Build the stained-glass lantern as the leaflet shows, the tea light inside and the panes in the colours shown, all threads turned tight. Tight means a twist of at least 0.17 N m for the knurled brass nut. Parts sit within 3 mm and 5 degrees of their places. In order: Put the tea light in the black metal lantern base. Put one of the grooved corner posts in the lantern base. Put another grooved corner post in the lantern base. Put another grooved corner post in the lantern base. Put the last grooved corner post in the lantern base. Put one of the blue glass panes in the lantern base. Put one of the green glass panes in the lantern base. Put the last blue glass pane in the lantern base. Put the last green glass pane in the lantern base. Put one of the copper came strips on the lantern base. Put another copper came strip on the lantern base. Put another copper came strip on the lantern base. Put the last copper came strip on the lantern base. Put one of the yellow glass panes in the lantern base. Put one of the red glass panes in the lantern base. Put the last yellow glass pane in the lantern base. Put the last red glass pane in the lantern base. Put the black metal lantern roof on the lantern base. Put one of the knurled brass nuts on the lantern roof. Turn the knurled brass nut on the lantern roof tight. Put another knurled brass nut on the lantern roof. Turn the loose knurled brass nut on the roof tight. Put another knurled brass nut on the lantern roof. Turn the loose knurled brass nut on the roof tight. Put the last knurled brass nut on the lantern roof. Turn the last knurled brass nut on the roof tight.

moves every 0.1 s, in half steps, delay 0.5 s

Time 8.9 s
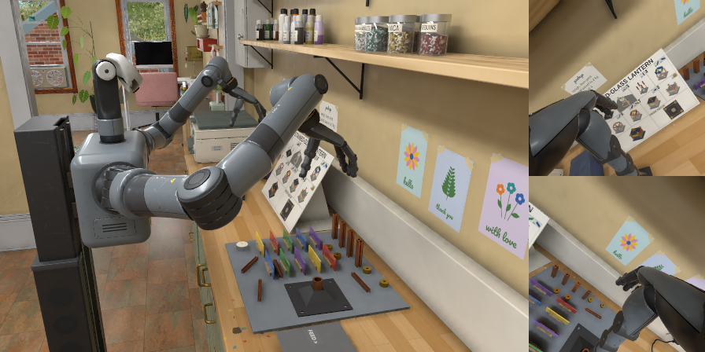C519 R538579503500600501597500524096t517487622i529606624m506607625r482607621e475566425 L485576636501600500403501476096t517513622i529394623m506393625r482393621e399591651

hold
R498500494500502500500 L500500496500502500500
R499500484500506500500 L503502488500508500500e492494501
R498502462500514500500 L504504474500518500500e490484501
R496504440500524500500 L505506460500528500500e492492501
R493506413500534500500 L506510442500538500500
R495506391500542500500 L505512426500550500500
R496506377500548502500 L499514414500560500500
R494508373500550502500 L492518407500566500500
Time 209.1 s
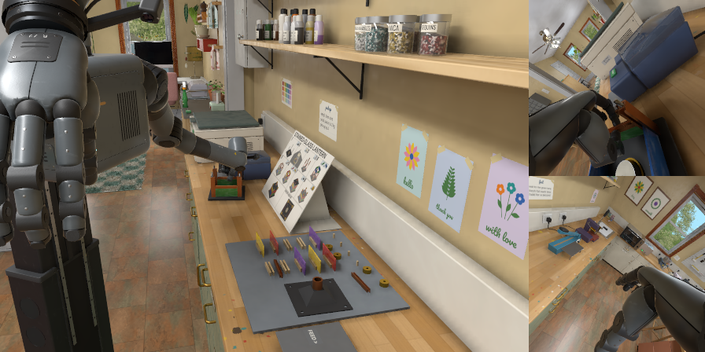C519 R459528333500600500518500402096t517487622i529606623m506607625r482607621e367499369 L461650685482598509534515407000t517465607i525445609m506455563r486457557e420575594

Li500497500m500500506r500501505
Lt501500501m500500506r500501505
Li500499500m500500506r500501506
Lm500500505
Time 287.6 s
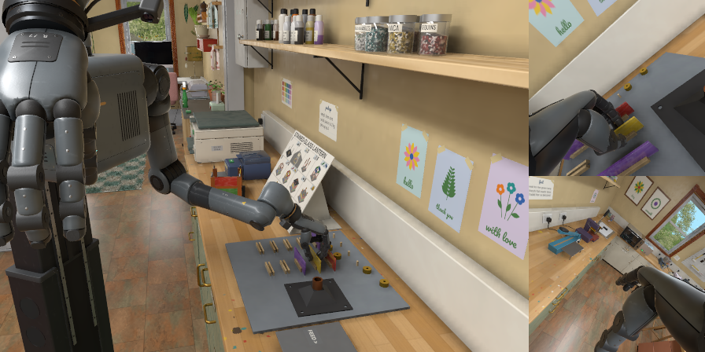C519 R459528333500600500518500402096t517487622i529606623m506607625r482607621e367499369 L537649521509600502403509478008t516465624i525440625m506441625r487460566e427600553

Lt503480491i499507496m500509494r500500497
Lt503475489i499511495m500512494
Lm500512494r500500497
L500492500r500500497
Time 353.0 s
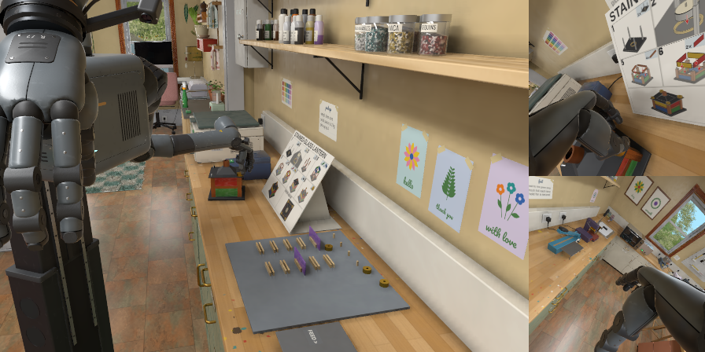C519 R458528333500600500518500402096t517487622i529606623m506607625r482607621e367499369 L479630658500600501452501412027t520476624i525432625m506432625r487460566e397583580

L510502529t498493499
L521500521t500493499
L525500510t501495499
R500502498 L528500498
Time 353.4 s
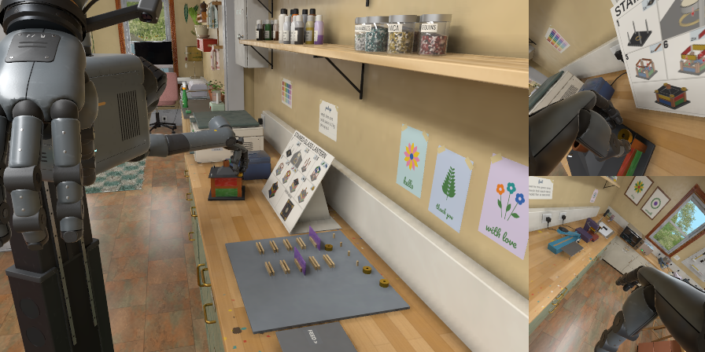C519 R459528333500600500518500402096t517487622i529606623m506607625r482607621e367499369 L474630661500600500453500412032t517480624i525432625m506432625r487460566e395582580

L525500488t502499500
R496500498 L521498479t503501501
R498500498 L512498473t504504501
L500500472t502504501
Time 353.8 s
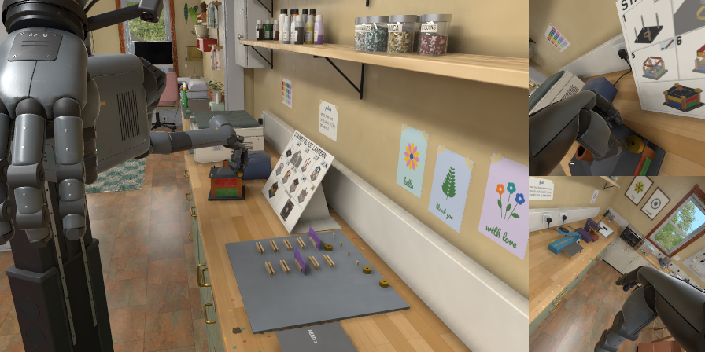C519 R459528334500600500518500402096t517487622i529606623m506607625r482607621e367499369 L477631666500600500453500412025t514473623i525432625m506432625r487460566e399581584

L488502475t501505501
R502500500 L477504481t500508502
L467506482t499509502
L463506484t497508501
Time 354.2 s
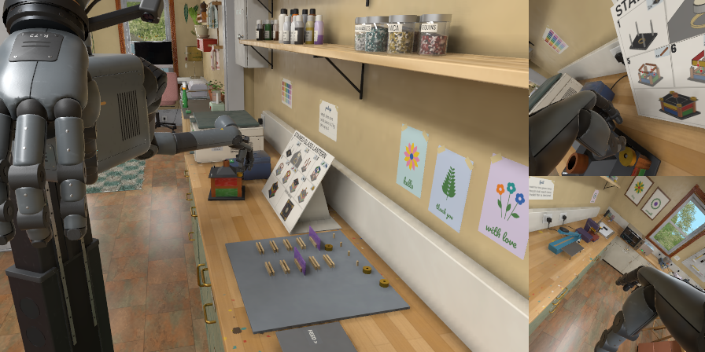C519 R458528333500600500518500402096t517487622i529606623m506607625r482607621e367498369 L481630663500600500452500412022t516471623i525432625m506432625r487460566e401582583

L473504490t496506501
R498498502 L492500497t498500500
Lt499497500
Lt500497499
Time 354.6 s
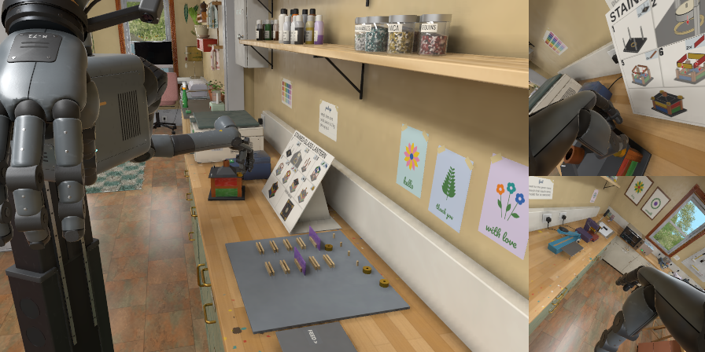C519 R459528333500600500518500402096t517487622i529606623m506607625r482607621e367499369 L480630658501600501452501412023t520471623i525432625m506432625r487460566e397583579

hold
hold
L495498518
L492496536
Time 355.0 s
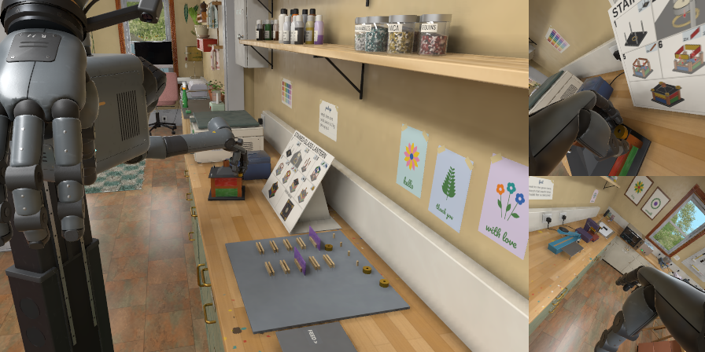C519 R459528333500600500518500402096t517487622i529606623m506607625r482607621e367499369 L475631657500600500453500412028t516477624i525432625m506432625r487460566e394583577

L496498538
L502500532t500497500
L510502525t501495500
L521502519t501494500
